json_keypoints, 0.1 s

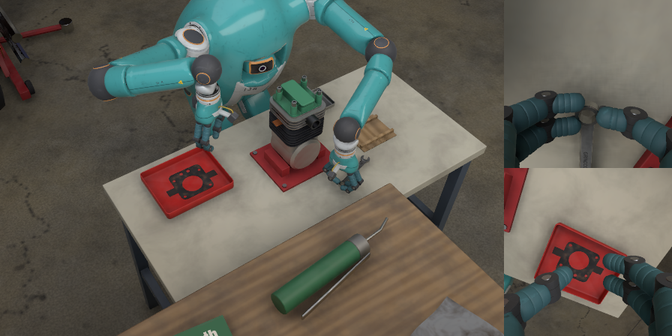R 413 -353 275, 0 -1 -100, 48 -88 1, 28, tips 0 -23 145, 12 22 147, -12 22 147. L 582 -10 19, 4 3 -100, -95 -31 -5, 10, tips 0 16 129, 12 -11 131, -12 -13 131. Base. Camera 1367 -857 1374, -55 37 -75, 56 83 -1
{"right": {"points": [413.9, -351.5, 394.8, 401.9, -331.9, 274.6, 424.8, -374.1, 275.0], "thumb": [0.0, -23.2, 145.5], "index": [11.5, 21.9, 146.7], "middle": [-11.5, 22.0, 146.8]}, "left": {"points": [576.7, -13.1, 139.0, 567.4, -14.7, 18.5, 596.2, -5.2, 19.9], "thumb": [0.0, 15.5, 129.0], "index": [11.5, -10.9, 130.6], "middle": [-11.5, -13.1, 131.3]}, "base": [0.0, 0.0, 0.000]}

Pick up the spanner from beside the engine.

{"right": {"points": [413.6, -351.4, 394.8, 401.8, -332.1, 274.6, 424.5, -373.9, 275.0], "thumb": [0.0, -22.7, 145.4], "index": [11.5, 21.4, 146.7], "middle": [-11.5, 22.1, 146.8]}, "left": {"points": [576.8, -13.3, 152.0, 572.3, -13.1, 31.7, 591.3, -6.8, 32.7], "thumb": [0.0, 7.5, 125.0], "index": [11.5, -3.8, 126.6], "middle": [-11.5, -5.1, 126.3]}, "base": [0.0, -0.2, -0.001]}
